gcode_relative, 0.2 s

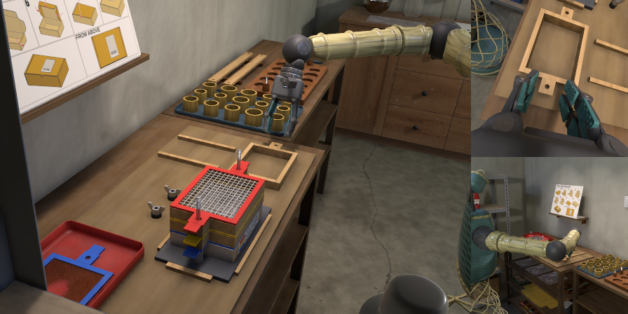R 677 -290 81, -1 50 -87, 100 1 0, 50. Base. Camera 357 951 675, 30 -83 -48, -93 -37 6

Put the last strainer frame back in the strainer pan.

G91 G1 X0.1 Y-6.1 Z-4.6 A0.0 B0.0 C0.0 S49.1
